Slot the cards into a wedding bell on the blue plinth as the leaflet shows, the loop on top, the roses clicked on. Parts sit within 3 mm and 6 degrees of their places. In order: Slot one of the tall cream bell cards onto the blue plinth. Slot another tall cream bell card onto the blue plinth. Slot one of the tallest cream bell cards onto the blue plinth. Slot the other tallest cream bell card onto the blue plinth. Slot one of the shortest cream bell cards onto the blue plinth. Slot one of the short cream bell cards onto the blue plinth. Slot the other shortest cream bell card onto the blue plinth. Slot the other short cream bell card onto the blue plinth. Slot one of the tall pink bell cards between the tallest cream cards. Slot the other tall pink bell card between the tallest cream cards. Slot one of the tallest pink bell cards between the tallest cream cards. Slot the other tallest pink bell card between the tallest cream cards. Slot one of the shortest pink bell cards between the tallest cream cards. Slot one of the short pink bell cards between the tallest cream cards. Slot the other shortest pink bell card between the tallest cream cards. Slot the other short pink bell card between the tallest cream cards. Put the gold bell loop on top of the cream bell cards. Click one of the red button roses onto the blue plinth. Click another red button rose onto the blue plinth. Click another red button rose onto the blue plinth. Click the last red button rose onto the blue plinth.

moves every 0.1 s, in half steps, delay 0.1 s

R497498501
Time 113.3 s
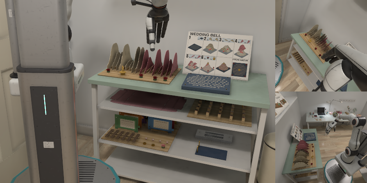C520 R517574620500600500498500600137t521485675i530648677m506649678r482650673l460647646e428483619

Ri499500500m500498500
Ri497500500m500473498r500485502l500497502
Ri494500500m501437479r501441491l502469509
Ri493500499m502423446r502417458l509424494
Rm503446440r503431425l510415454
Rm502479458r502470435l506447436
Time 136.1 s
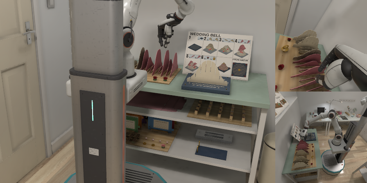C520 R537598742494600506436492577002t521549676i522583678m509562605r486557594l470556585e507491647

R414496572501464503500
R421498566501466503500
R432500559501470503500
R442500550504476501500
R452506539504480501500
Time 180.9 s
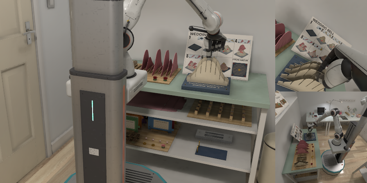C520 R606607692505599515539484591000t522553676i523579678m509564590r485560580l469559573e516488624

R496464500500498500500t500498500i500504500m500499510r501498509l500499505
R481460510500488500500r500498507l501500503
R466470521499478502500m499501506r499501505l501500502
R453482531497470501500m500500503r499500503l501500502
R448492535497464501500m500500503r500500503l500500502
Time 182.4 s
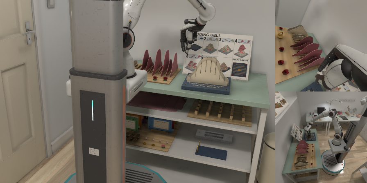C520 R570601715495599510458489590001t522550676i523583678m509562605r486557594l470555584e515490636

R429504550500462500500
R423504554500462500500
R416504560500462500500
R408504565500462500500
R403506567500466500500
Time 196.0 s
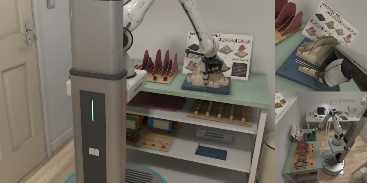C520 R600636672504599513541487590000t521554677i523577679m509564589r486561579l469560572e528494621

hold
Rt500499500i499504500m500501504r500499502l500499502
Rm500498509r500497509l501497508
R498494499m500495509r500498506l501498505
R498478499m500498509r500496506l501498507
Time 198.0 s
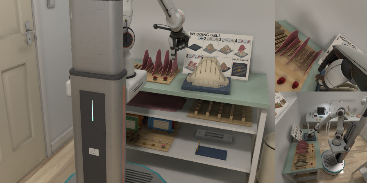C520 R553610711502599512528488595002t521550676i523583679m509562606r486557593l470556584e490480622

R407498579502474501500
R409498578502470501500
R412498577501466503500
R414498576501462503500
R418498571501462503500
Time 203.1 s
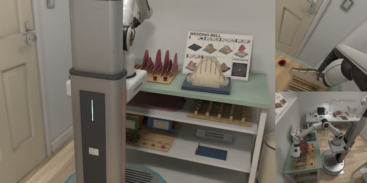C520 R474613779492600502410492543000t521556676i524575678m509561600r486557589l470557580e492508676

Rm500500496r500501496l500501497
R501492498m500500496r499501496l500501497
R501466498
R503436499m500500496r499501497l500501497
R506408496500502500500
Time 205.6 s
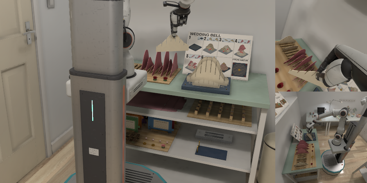C520 R558576706498598518497482598000t521556676i524574678m509564589r486560580l469559572e484478615

R589490421499528497500
R589492421499528497500
R589494421499528497500
R591494422499528497500
R589498425499528497500
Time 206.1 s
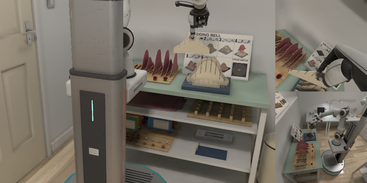C520 R580574687503598519520481596000t521556676i524574678m509564589r486560580l469559572e485479614

R585520430499526497500
R577546440499524497500
R553576463499516497500
R529590486500508496500
R513590501
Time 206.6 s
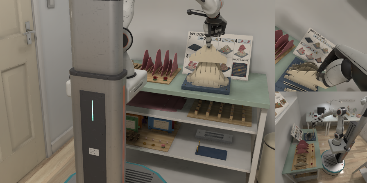C520 R600588673507598519538480590000t521556676i524574678m509564589r486560579l469559572e499481615

R504578506499502497500
R500564506
R500554506
R500548506
R500544506
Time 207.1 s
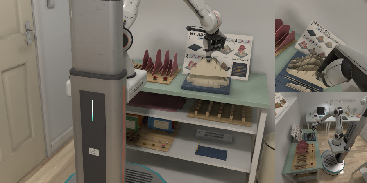C520 R601605674508598519539480590000t521556676i524574678m509564589r486560579l469559572e509484617

R499534504
R499522502
R497512501
R497508501
hold
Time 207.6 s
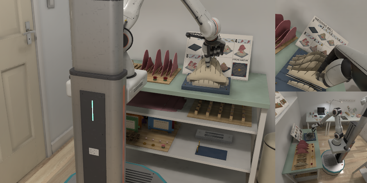C520 R601611675508598519539480590000t521556676i524574678m509564589r486560579l469559572e513486618

hold
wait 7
R496500500
hold
hold
hold
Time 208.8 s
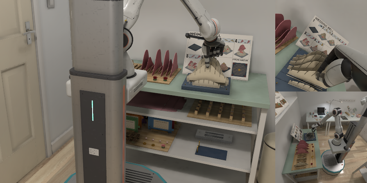C520 R601612675508598519539480590000t521556676i524574678m509564589r486560579l469559572e513486618

R499506502
R499514504500502500500
R499516504
R497514501
R498512499
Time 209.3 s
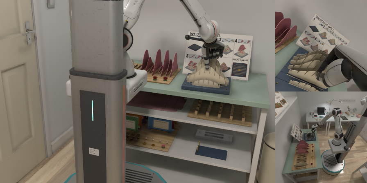C520 R601615676508598518540480590000t521556676i524574678m509564589r486560579l469559572e515486619

R497512501
R499510502t502511497r499501500
R499508502
R497504501
hold
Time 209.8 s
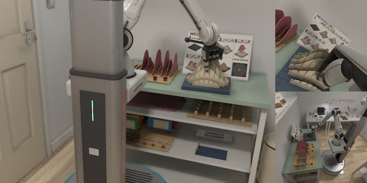C520 R601618676508598518540480590000t522557676i524575678m509564589r485561580l469559572e517488619

R498500499502500501500
R503504497502500505500
hold
hold
hold
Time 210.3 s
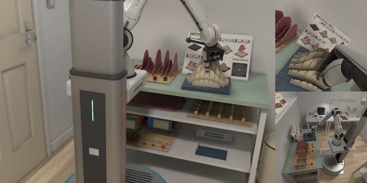C520 R601619676506598519540480589000t522557676i524575678m509564589r485561580l469559572e519488619

R499500504508500497500
R500502506515500495500
R500504506517500494500
R500506506519500495500
R501512503515500495500
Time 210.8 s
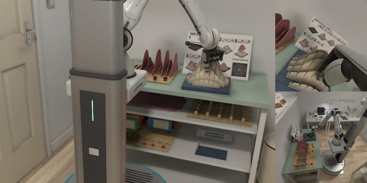C520 R602619678509595529539470587000t522557676i524575678m509564589r485561580l469559572e521490618

R500516500510502497500
hold
R498502499503500499500
hold
hold
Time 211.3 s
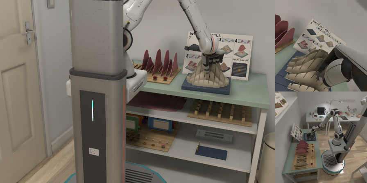C520 R602621678511593535539463585000t522557676i524575678m509564589r485561580l469559572e525492618

Rt501507498i501491497
Rt500502499i500497499
Rt500499500i500501500
Rt500499500i500501500
Rt500498500i500502500
Rt500497500i500502500
Rt501497500i500503500
hold
Rt500499500i499502500m500497505r500499502l501497504
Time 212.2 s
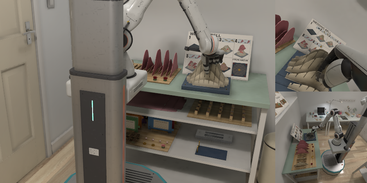C520 R602622678511593535539463585000t521553676i523579678m509564589r485561580l469559572e525492618

Ri499502500m500496507r501497509l500498504
R497494501t500499500m500501508r501498506l500498508
R498480499m500500505l500499505
R497460497t500498500i500502500r500500503
R494440498t500498500m499500503l501500502
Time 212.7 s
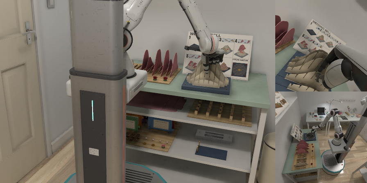C520 R602619678511593535539463585000t522551676i523581678m509562598r486558587l469556580e522490617

R489426506499496502500m499500503l501500502
R470422527497490501500m500500503r499500503l501500502
R448432546497484501500m500500503l501500502
R426460563496478500500m500500503r500500503
R413486573495474502500m500500503r500499502l501499502
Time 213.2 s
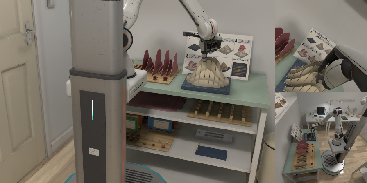C520 R593601685508594534532465588001t521550676i523583678m509561603r486558592l470556583e506483618

R408502580495472502500r500499502
R408506580497470501500
R406510581497470501500
R407510579497470503500
R407508579496470500500
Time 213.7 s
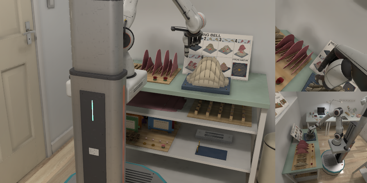C520 R568602706499596530507471595001t521550676i523583678m509561605r486557594l470555585e501482623

R408508580496468500500
R408508582497466501500
R408510580497464501500
R407508579496462500500
R407508579496462499500
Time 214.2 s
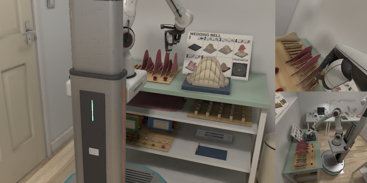C520 R542605727492597522477477594001t521550676i523583678m509561605r486557594l470555585e501484633

R410508576496462499500
R415508574496462499500
R416508572496462499500
R419508569497464497500
R419506569499464497500
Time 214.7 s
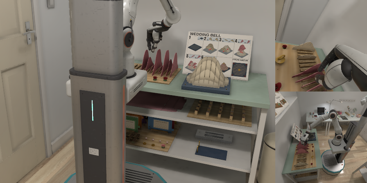C520 R518608747489599512444484581001t521550676i523583678m509561605r486557594l470555585e501489648

R420508567499462497500
R420508567497462497500
R422510566497464497500
R424520563499464497500
R433534555501468496500
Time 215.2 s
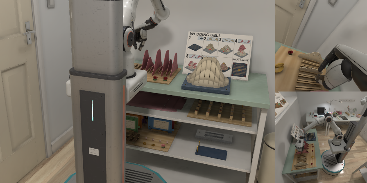C520 R499610763491599505421490560001t521550676i523583678m509561605r486557594l470555585e500497663

R452546541501478498500
R468554526501486498500
R485552511502492501500
R493544502
R500524500
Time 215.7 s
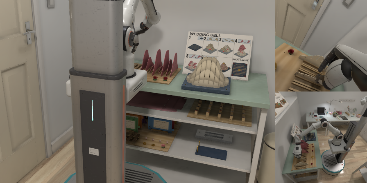C520 R487622773493600502410493543001t521550676i523583678m509561605r486557594l470555585e498510677

R501508498
hold
hold
hold
hold
hold
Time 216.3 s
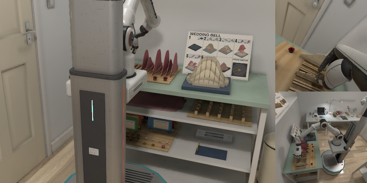C520 R487626774492600503410492543001t521550676i523583678m509561605r486557594l470555585e498511678

R503498497
hold
hold
hold
R501514498
R502530501497500501500
